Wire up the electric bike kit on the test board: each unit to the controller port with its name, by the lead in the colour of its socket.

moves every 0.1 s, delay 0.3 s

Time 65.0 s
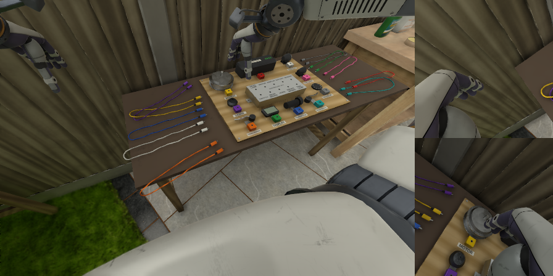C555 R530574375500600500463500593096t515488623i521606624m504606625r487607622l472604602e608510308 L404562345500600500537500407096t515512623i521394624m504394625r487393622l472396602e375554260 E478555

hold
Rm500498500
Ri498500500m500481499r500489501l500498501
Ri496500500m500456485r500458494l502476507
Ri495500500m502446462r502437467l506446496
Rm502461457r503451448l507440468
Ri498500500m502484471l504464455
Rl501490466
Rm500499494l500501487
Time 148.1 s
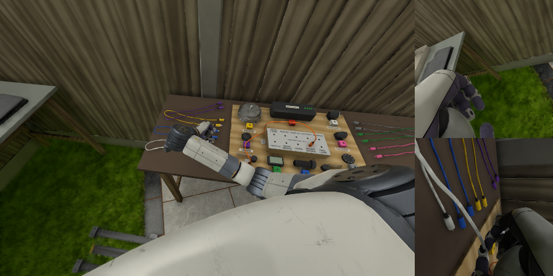C555 R509645350565576497497506600002t518535606i518558608m507545563r490543556l478542550e550628292 L361584267500600500537500407010t517471607i518435608m506457574r490460566l479460559e379585179 E478555

R539483508494494519500t504527479i506474478
R541487509494494519500
R543492509494494519500
R544495510494494519500
R545498510494494518500
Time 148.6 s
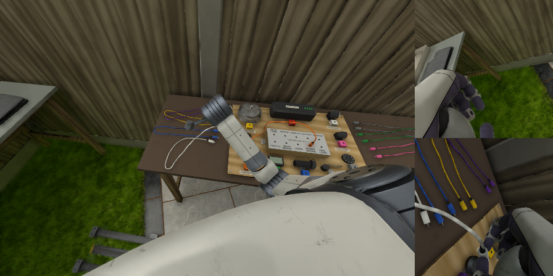C555 R524630354538593494484513598001t518535606i519558608m507545563r490543556l478542550e561628290 L361584267500600500537500407010t517471607i518435608m506457574r490460566l479460559e379585179 E478555

R545499510494494518500
R546501510494494519500
R545503510494494519500e525494497
R546505511494494519500e536488498
R547506511494494519500e542484499
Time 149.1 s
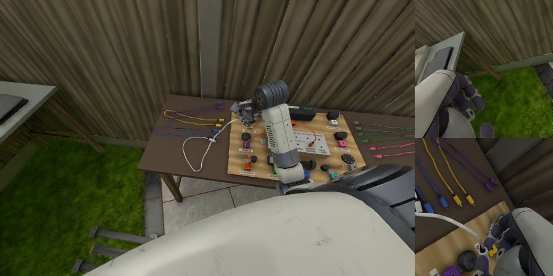C555 R544628358508599487469515594001t518536607i518559608m507545563r490543556l478542550e573628284 L361584267500600500537500407010t517471607i518435608m506457574r490460566l479460559e379585179 E478555

R546508510494494519500e536483500
R545510510494494520500e532482503
R542512510494494520500e524483508
R541515509495494519500
R537522508495494518500
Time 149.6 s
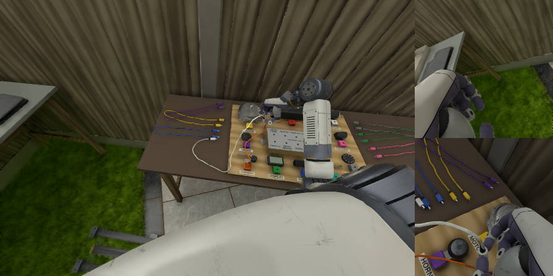C555 R566630363478594476455512588001t518536607i518559608m507545563r490543556l478542550e589622284 L361584267500600500537500407010t517471607i518435608m506457574r490460566l479460559e379585179 E478555

R532528507494494517500
R523528505495495514500
R515523504496496511500
R507514501498498506500
Rt504529477i507472477
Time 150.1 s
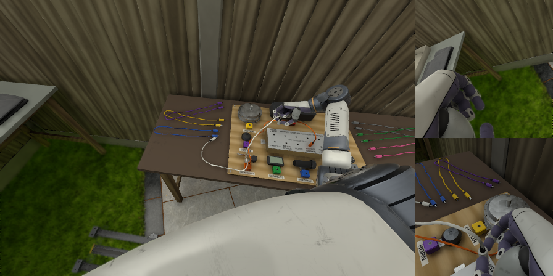C555 R584639366452580464443503582001t518536607i518559608m507545563r490543556l478542550e597615290 L361584267500600500537500407010t517471607i518435608m506457574r490460566l479460559e379585179 E478555

Rt504528479i507473479r500501499
R500500500t503524483i506476483m500501499
Rt502521486i505478486m500501498r500501498l500501499
Rt502517489i504482489r500501498
R496503497t501516490i503483490r500500499
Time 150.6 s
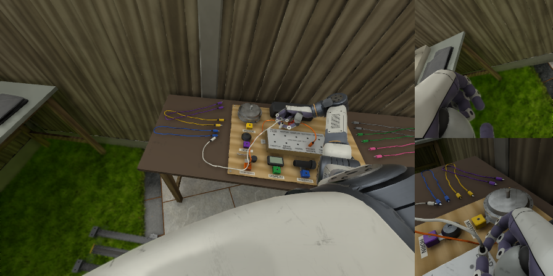C555 R588645367446574459440500580001t518536607i518559609m507545563r490543556l478542550e598611295 L361584267500600500537500407010t517471607i518435608m506457574r490460566l479460559e379585179 E478555

R490508492500500501500m500500501l500499501
R487513489500500502500
R489514490
R493513494500500501500t503516491r500500501l501500501
R497510498
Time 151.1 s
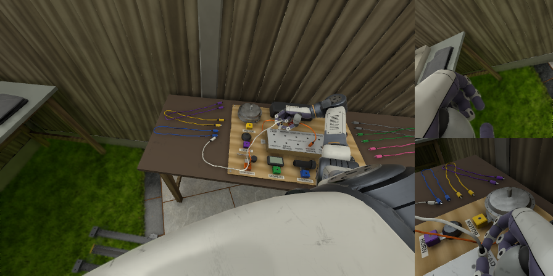C555 R586646366446573459440500580001t517535607i520558609m507546561r490543554l478543549e597613294 L361584267500600500537500407010t517471607i518435608m506457574r490460566l479460559e379585179 E478555

R499509499
R500507499
R500506499
Rt503519489i502481487m500499501
Rt503522486i503478484
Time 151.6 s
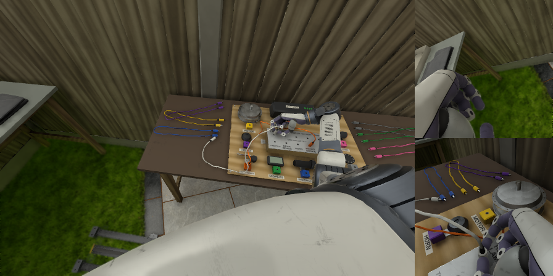C555 R583652363444573460440499580001t517535607i520558610m507546562r490543555l478542551e595616291 L361584267500600500537500407010t517471607i518435608m506457574r490460566l479460559e379585179 E478555

Rt504524484i504476481
Rt504527481i505474478
Rt505529478i507472476
Rt505530477i507471475
Ri507471474
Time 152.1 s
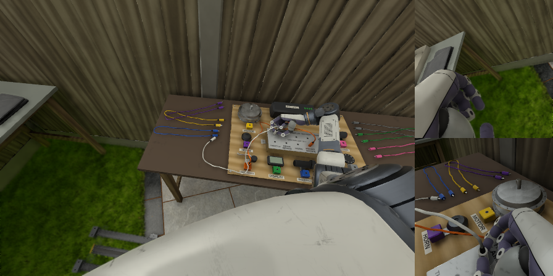C555 R583652363444573460440498580001t517535606i519558610m507545563r490543556l478542551e595616291 L361585267500600500537500407010t517471607i518435608m506457574r490460566l479460559e379585179 E478555

hold
hold
hold
R499503500499500499500
R499503500498500499500
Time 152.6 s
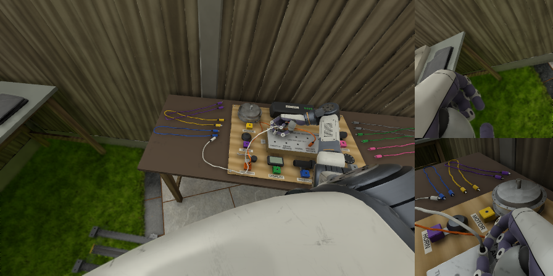C555 R583652363444573460440498580001t517536607i518559610m507545563r490543556l478542551e595616291 L361585267500600500537500407010t517471607i518435608m506457574r490460566l479460559e379585179 E478555

R499504500497502499500
R499505500498504499500
R500506499498507499500
R500507499499509499500
R500507499499511500500
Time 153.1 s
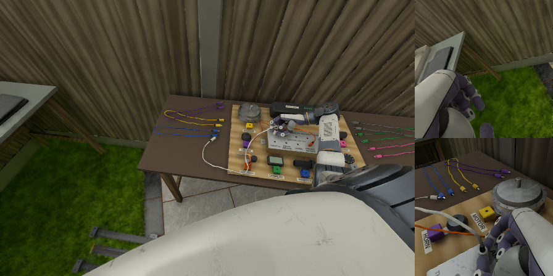C555 R583653364445573459441500581001t518536607i518559610m507545563r490543556l478542551e595616291 L361585267500600500537500407010t517471607i518435608m506457574r490460566l479460559e379585179 E478555

R500507499499513500500
R500507498499513500500
R500506498499512500500
R500505499499508500500
hold
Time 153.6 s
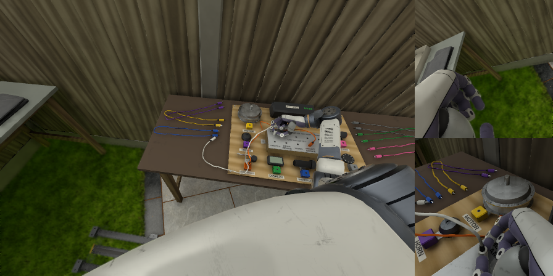C555 R583653364439573467454501589001t519536607i518559609m507545563r490543556l478542551e593620285 L361585267500600500537500407010t517471607i518435608m506457574r490460566l479460559e379585180 E478555

hold
R500503500t504528478i507471476
R499501500t503525482i506474481m500501499
R499500500t502521486i505477485r500500499l500500499
R499499500t501517489i504481488
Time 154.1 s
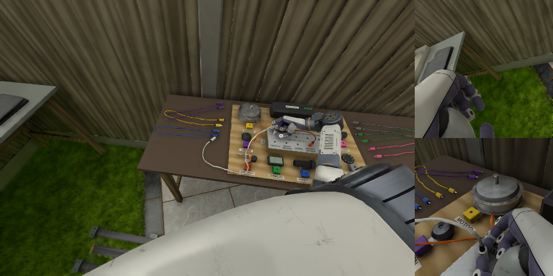C555 R583653364436573475465501594001t519536607i518559609m507545563r490543556l478542551e592622280 L361585267500600500537500407010t517471607i518435608m506457574r490460566l479460559e379585180 E478555

Rt501513492i503485491
Rt501511494i503487493
Rt500507496i501492495
Rt500506497i499493496m500499501r500500501l501500501
Rt500505497i498494496
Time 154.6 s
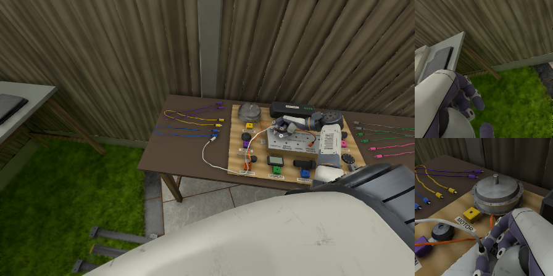C555 R583653363436573474465502594001t518536607i518558609m507546562r490543555l478542550e591622280 L361584267500600500537500407010t517471607i518435608m506457574r490460566l479460559e379585179 E478555

Rm500499502r500499502l501499502
Rt501505498i501494497m500500502r500499502
Rm500500502l500499502
Rm500500502r500500502
R501499500
Rl501500501
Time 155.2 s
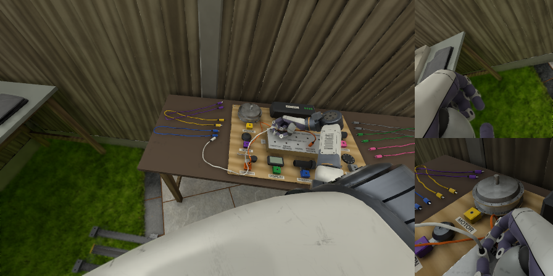C555 R583653363436572474465502593002t517535607i518558609m507545564r490542557l478541552e591622280 L361584267500600500537500407010t517471607i518435608m506457574r490460566l479460559e379585179 E478555

hold
R500499500
hold
Rt501506497i501493496
Rr500500499l500500499
hold
Rt501503498i501498497m500499503r500499502l500500502
Rt501498499i500503498r500497504l501498503
R501499499t501496500i500505499m500498505r500497505l500499505
R504495500t501497500m500498504l500499504
R511488503m500501505r500500502l500500503
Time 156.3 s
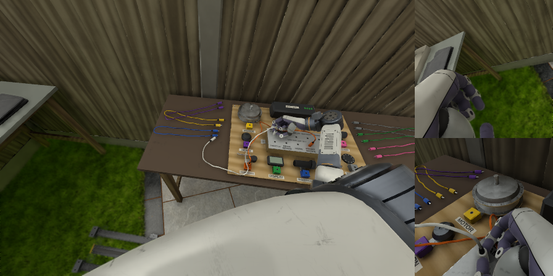C555 R583653363436572474465502594001t517535607i518558609m507544566r490542559l478541553e591622280 L361584267500600500537500407010t517471607i518435608m506457574r490460566l479460559e379585179 E478555

R516479507500500499500r500500502
R517471509502499497500
R509467508504498493500r500501501
R497466505507497488500r500501501
R483469501509496485500
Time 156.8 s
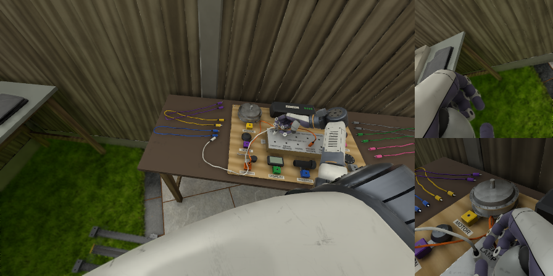C555 R586648364436573474465502594007t518531607i518563608m507543574r490539564l479539559e594620282 L361585267500600500537500407010t517471607i518435608m506457574r490460566l479460559e379585179 E478555

R472475499510495484500
R464481499510495484500e491508493
R458485499510495484500
R453488499510495484500
R450491498510495484500
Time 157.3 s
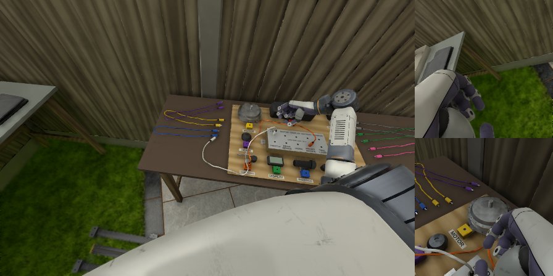C555 R584634367454586481460499592007t518531607i518563608m507544574r490540566l479539559e597619281 L361584267500600500537500407010t517471607i518435608m506457574r490460566l479460559e379585179 E478555

R449494498510495484500
R448496498511496484500
R447499498511496484500e485507505
R447501498510495484500e483507508
R446504498510495484500e481506510
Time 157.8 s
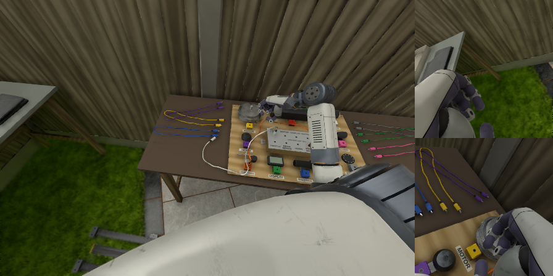C555 R562629367482598494451497587007t518531607i518563608m507544574r490540566l479539559e592622279 L361585267500600500537500407010t517471607i518435608m506457574r490460566l479460559e379585179 E478555

R446507498510495484500e479505511
R446511498510495484500e476506510
R448515498510495484500
R453522498510496485500
R461529498509496487500
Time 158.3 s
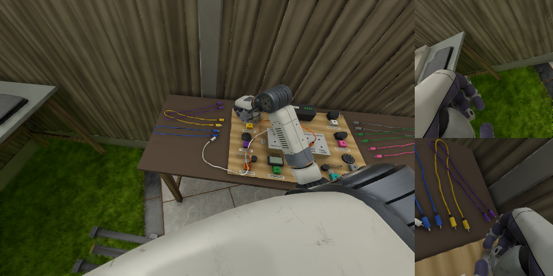C555 R537630366510599511444496582007t518531607i518563608m507544574r490540566l479539559e584625283 L361584267500600500537500407010t517471607i518435608m506457574r490460566l479460559e379585179 E478555

R469535498507497489500
R478539499506497491500
R484538499505498492500
R489533499504498494500
R492523499503499496500
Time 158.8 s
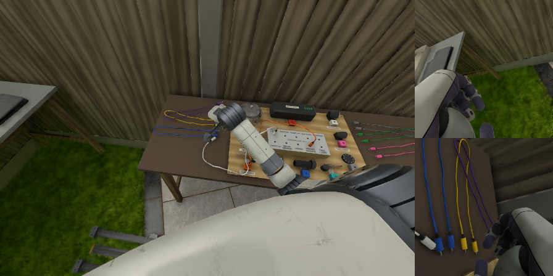C555 R516641366532591527437499578007t518531607i518563608m507544574r490540566l479539559e573628285 L361585267500600500537500407010t517471607i518435608m506457574r490460566l479460559e379585179 E478555

hold
R499504500
hold
hold
R500503500502500497500t500498500i500502500
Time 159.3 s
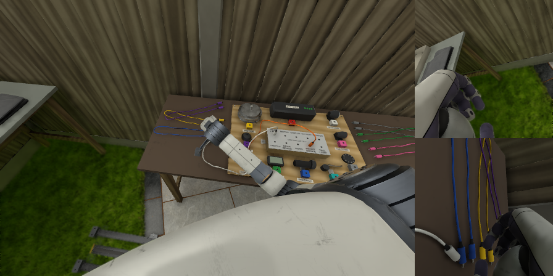C555 R511654366539586533436500576007t518531607i518563608m507544574r490540566l479539559e569630281 L361584267500600500537500407010t517471607i518435608m506457574r490460566l479460559e379585179 E478555

R500508500505500494500
R500513499508500491500
R500516498510499489500
R500517498510499488500
R500517499510500488500
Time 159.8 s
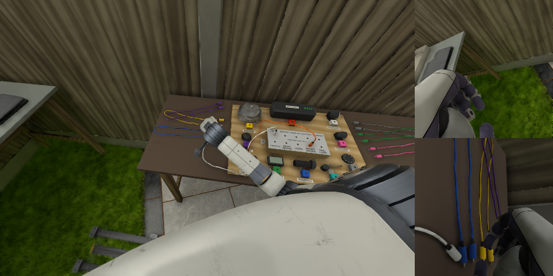C555 R511656366542583535436500577009t518530607i518565608m507544574r490540566l479539559e569630280 L361584267500600500537500407010t517471607i518435608m506457574r490460566l479460559e379585179 E478555

R500517499508500491500
R499517499506499494500
R500516499503499497500
R500514500
R500509500
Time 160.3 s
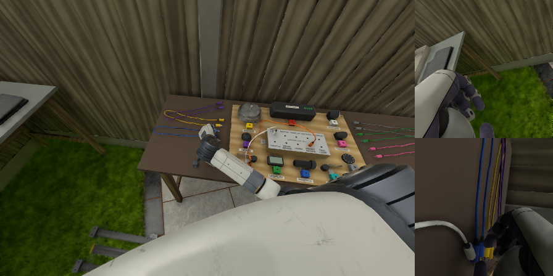C555 R511663366556568547435500576010t518529607i518565608m507544574r490540566l479539559e567632277 L361584267500600500537500407010t517471607i518435608m506457574r490460566l479460559e379585179 E478555

hold
Ri499500500
hold
Rt501500500
hold
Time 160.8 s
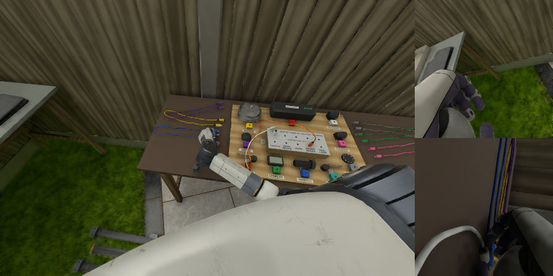C555 R511668367558565550435500576010t517529606i518565608m507544574r490540566l479539559e566632276 L361584267500600500537500407010t517471607i518435608m506457574r490460566l479460559e379585180 E478555

Rt501505500i501495500
hold
Ri501495500
Ri501494500
hold
Rt500497500i501494499
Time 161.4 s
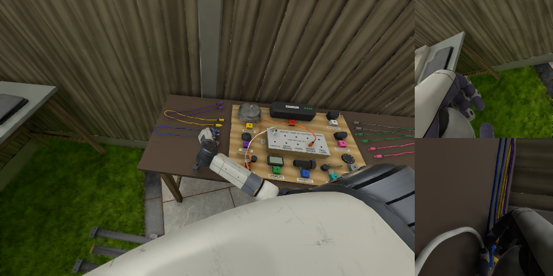C555 R511668367557565550435499576005t517533606i518562608m507544574r490540566l479539559e567632276 L361585267500600500537500407010t517471607i518435608m506457574r490460566l479460559e379585179 E478555

Rt500498500i500498499
Rt501510494i502488493m500500499r500500499l500500499
Rt503522487i505479485m500500497r500500497l500500497
Rt504528480i506474479l501500497
R502501499m500500497r500500497
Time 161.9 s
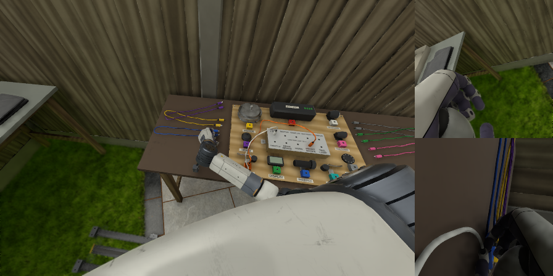C555 R511668367557565550435499576004t517533606i518559608m507544574r490540566l479539559e566632276 L361585267500600500537500407010t517471607i518435608m506457574r490460566l479460559e379585179 E478555

R502498500m500500497r500500497l501501498
R501493500t504527479i506473478m500500497l500500498
R501488500t504528479i506472478m500500497r500500497l500500498
R500483500t504525482i506474481m500500497l500500498
R500481500t503521485i505477484m500500497r499500497l500501498
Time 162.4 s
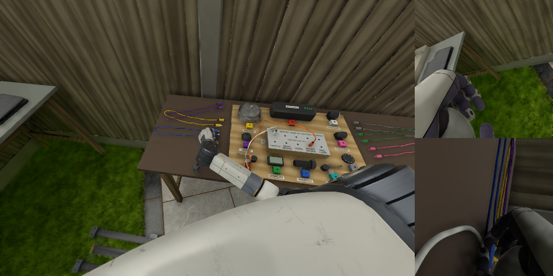C555 R511667366557565550435500576001t518536606i519559608m507544569r491540561l479540555e567632276 L361584267500600500537500407010t517471607i518435608m506457574r490460566l479460559e379585179 E478555

R500484500t502517489i504480488m500500497l500501498
Rt501514491i503484490m500500497r500501497l500501498
R500497500m500500497l500501498
hold
Rt502514492m500501499r499502500
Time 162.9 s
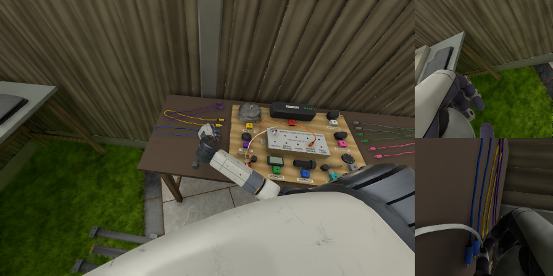C555 R511660366558565550435500576001t518535607i518558609m507544564r490540558l479541552e567632277 L361584267500600500537500407010t517471607i518435608m506457574r490460566l479460559e379585179 E478555

hold
R500499500500501500500
R503490501501503503500
R506478501502506508500
R509467501504509512500
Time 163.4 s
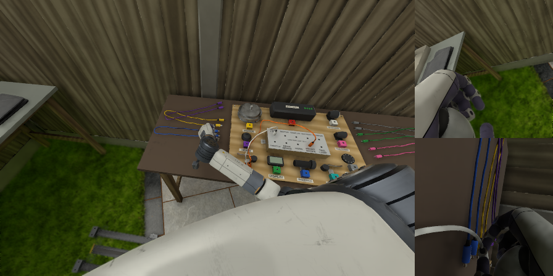C555 R511659366558565550435500576001t517535606i520558609m507545562r490542556l478541551e567632277 L361584267500600500537500407010t517471607i518435608m506457574r490460566l479460559e379585179 E478555

R511461501504512514500
R514459501505513514500e498501498
R516460502505513514500
R522465502505513514500t504516491i502483489m500500501
R529469503505514515500t504514492i502484490
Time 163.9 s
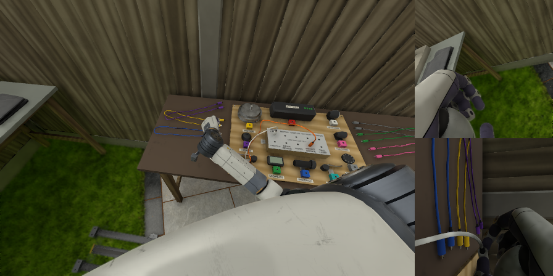C555 R515646366553572545447486584001t517535606i520558609m507545562r490542556l478541551e566632275 L361584267500600500537500407010t517471607i518435608m506457574r490460566l479460559e379585179 E478555

R538476504505514515500
R544482505505513515500t502515491i503485491
R552489505505513514500i503486491
R557493506505513514500
R560496506505513514500e526495482
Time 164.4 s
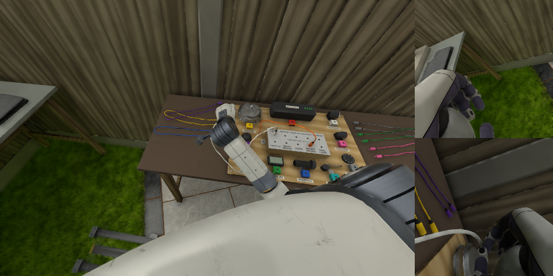C555 R529631368543581541473468591002t519534607i518557609m507545563r490542556l478541551e568633273 L361584267500600500537500407010t517471607i518435608m506457574r490460566l479460559e379585179 E478555

R559496506505513514500e525494483
R559496506505513513500
R560496506505513514500
R560497506505513514500
R559497505505512514500
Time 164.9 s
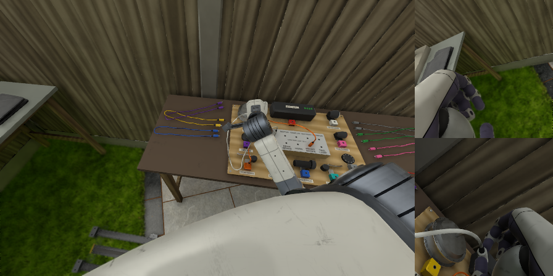C555 R556628370531586540502458591002t519534607i519557609m507545563r490542556l478541551e579631265 L361584267500600500537500407010t517471607i518435608m506457574r490460566l479460559e379585179 E478555

R559498506505513513500t501517490i503484490
R559499506504512513500t501516491i503486491e511496496
R560500506504513513500i503486491r500501499e511496498
R559501506505512513500e511495500
R558503505505512513500
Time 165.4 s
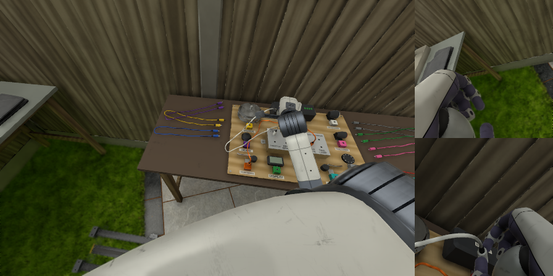C555 R585627373519589542532454583002t519534607i518557609m507545563r490542556l478541551e585629258 L361585267500600500537500407010t517471607i518435608m506457574r490460566l479460559e379585179 E478555

R559505505504512513500
R559505506504512513500t502519488i504483489
R559505506505512513500t501517489i503484490
R558505506505512513500t502520487i504482488
R559505506505512513500m500500499
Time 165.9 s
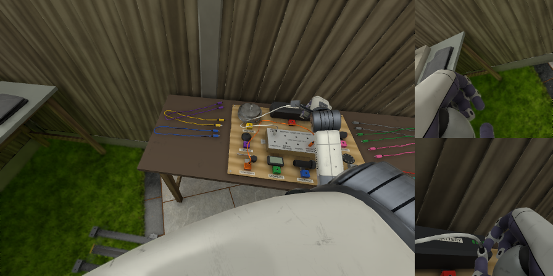C555 R614628376507589545558459571002t519534607i518557609m507545563r490543556l478541550e590626259 L361584267500600500537500407010t517471607i518435608m506457574r490460566l479460559e379585179 E478555

R559505506504512513500i503482487e514490518
R559506505504513513500t502523485i504479485e515489519
R556508505504513513500t503525482i505477482
R554511505505513513500t504528479i506475479m500500501
R548517505505513514500t504530476i506473477
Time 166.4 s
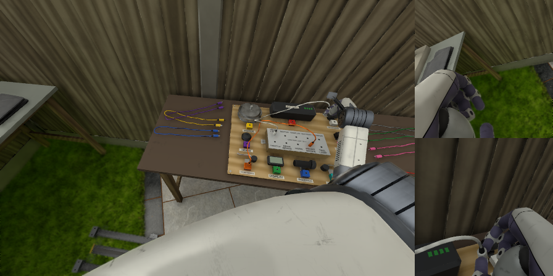C555 R643631379496585552579470554002t519534607i519557609m507545562r490543556l478541550e596623266 L361584267500600500537500407010t517471607i518435608m506457574r490460566l479460559e379585179 E478555

R542523504505513514500
R532531503504513514500
R523534502504512513500
R514531501503510511500
R510523501503508508500
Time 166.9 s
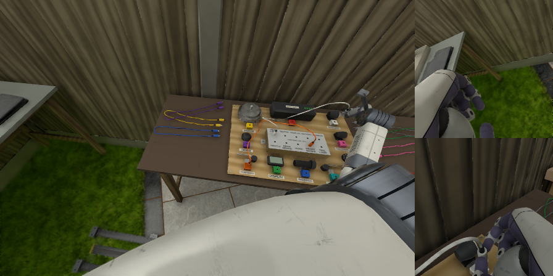C555 R667639381489579561593488534001t519535607i519558609m507545563r490543556l478541550e601618277 L361584267500600500537500407010t517471607i518435608m506457574r490460566l479460559e379585179 E478555

R505513500501505504500
Rt503526480i506475480m500500499l500501500
Rt502522484i505478484m500501498r500501498l500501499
Rt502519487i504482487
Rt501515490i503485491
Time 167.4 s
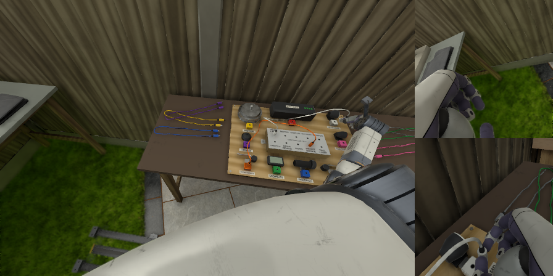C555 R673650382486574566598501520001t519535607i519558609m507545563r490543556l478541550e600616284 L361584267500600500537500407010t517471607i518435608m506457574r490460566l479460559e379585179 E478555

R499502504501498500500r500500501l500500501
R498506509502494499500
R498509514503491498500m500499501
R498511515503490498500
R499511511503492498500
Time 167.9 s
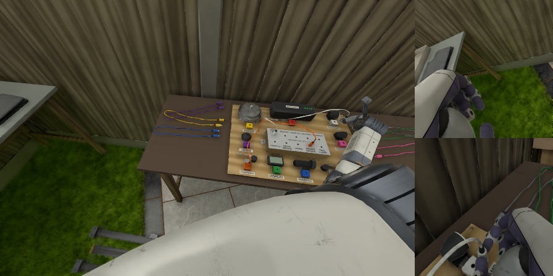C555 R672650383485574566598500522002t518535607i519558609m507546561r490544555l478542550e600616284 L361584267500600500537500407010t517471607i518435608m506457574r490460566l479460559e379585179 E478555

R500510506t502517489i503484489m500500501
R500509502
R500507500t501515491i503485491
R499506499
hold
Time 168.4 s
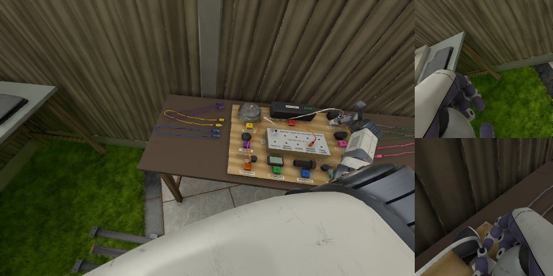C555 R671656388479572567594496533002t518535607i518558609m507545562r490544555l477543550e604612287 L361584267500600500537500407010t517471607i518435608m506457574r490460566l479460559e379585179 E478555

Rt502518488i504483488
Rt502521486i505480486
Rt502524483i505478483
Rt503526481i506476481
Rt504529477i507473477
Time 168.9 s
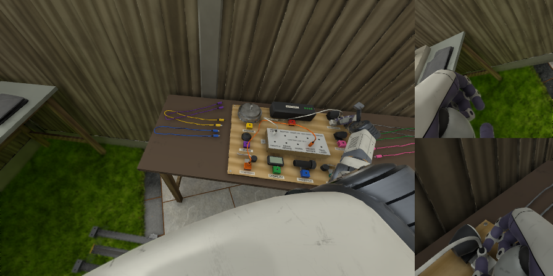C555 R672657388479571567594496533002t519535607i518558609m507545563r490544555l477543550e604611287 L361584267500600500537500407010t517471607i518435608m506457574r490460566l479460559e379585179 E478555

R499503501500500500500
R499503501500500499500
R499504500500501499500
R499504500500504499500
R499505500500507500500
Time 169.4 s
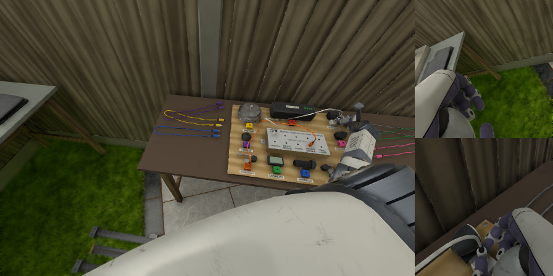C555 R672657388480571567594496533001t519535607i518558609m507545563r490544555l477543550e604611287 L361584267500600500537500407010t517471607i518435608m506457574r490460566l479460559e379585179 E478555

R498506501500509500500
R498506501500511500500
R498506500500513500500
R498506500500513500500
R498506501499512500500
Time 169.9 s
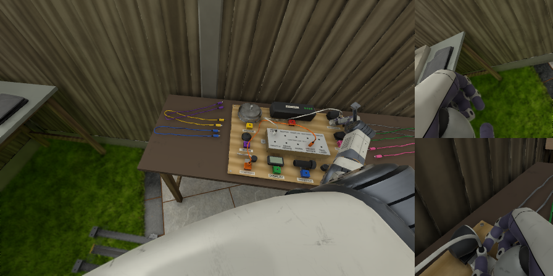C555 R672657388487571569597494524001t519535607i518558609m507545563r490544555l477543550e600614288 L361584267500600500537500407010t517471607i518435608m506457574r490460566l479460559e379585180 E478555

R498506501499508501500
hold
hold
hold
R500504501t500516490i503484490
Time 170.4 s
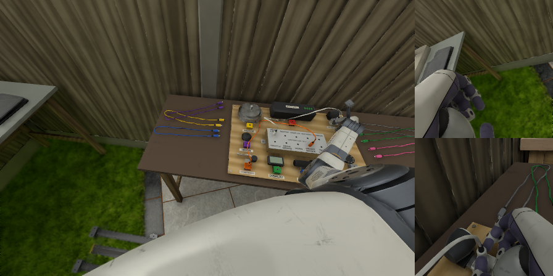C555 R672657388499571570600494507001t519535607i518558609m507545563r490544555l477542550e590618294 L361585267500600500537500407010t517471607i518435608m506457574r490460566l479460559e380585179 E478555

R500503501t499500500i500499500
R500502502t500498500i499502500
Rt500496500i499505500
R501500502t500495501i499506500m500499503r500499502l501499502
R501498502t499496500i500504499m500499506r500497504l500499502
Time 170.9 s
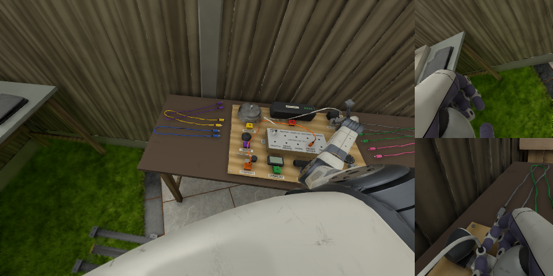C555 R672657388499571570600494507002t519535607i519558609m507545563r490544555l477542550e589618294 L361584267500600500537500407010t517471607i518435608m506457574r490460566l479460559e379585179 E478555

R501497501t499499499i500501499m500500506r500498507l500498503
Rt499501499i500499499m500500506r500499504l501498506
Rm500499505l501499503
Rt499501500m500499504r500500502l501500502
Rl500500502
